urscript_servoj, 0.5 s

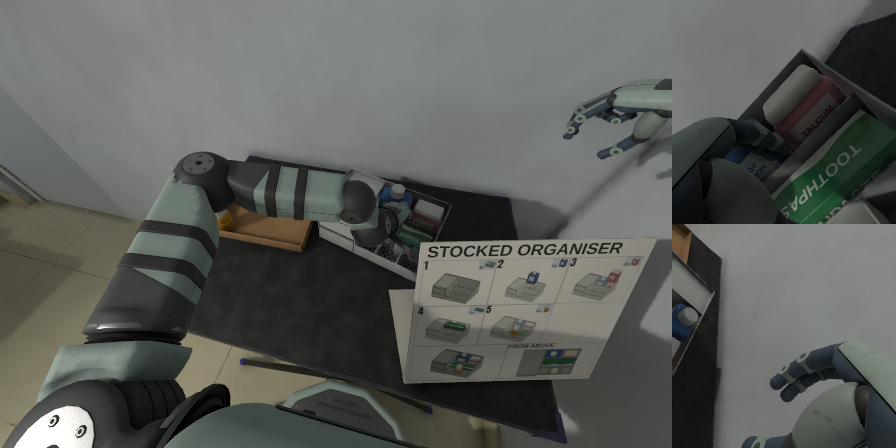R joints 161 43 23 83 18 -49 -77, 556 -292 1090, 24 7 -97, 61 77 21, 40, tips 12 13 105, 20 66 106, 6 65 105, -8 34 55. L joints 98 16 80 104 55 40 -27, 534 -49 819, 20 -16 -97, -93 28 -24, 73, tips 13 2 105, 20 -81 105, 5 -87 104, -8 -34 55. Torso joints 594. Base. Head 13 51. Camera 128 15 1321, 61 14 -78, 22 -97 0
servoj([2.8081, 0.7524, 0.4008, 1.4423, 0.3180, -0.8498, -1.3387]) # right
rq_move(128) # right
set_thumb([0.012, 0.013, 0.105]) # right
set_index([0.020, 0.066, 0.106]) # right
set_middle([0.006, 0.065, 0.105]) # right
set_ring([-0.008, 0.034, 0.055]) # right
servoj([1.7119, 0.2828, 1.3997, 1.8140, 0.9631, 0.7006, -0.4659]) # left
rq_move(25) # left
set_thumb([0.013, 0.002, 0.105]) # left
set_index([0.020, -0.081, 0.105]) # left
set_middle([0.005, -0.087, 0.104]) # left
set_ring([-0.008, -0.034, 0.055]) # left
set_torso([0.594])
set_base([0.000, 0.000, 0.0000])
set_head([0.2257, 0.8955])

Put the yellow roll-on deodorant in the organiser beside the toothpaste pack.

servoj([2.8088, 0.7533, 0.4005, 1.4458, 0.3180, -0.8469, -1.3388]) # right
rq_move(127) # right
set_thumb([0.012, 0.012, 0.105]) # right
servoj([1.8463, 0.4130, 1.5049, 1.8994, 1.0779, 0.5269, -0.5189]) # left
rq_move(32) # left
set_middle([0.006, -0.081, 0.105]) # left
set_torso([0.595])
set_base([0.000, 0.000, 0.0001])
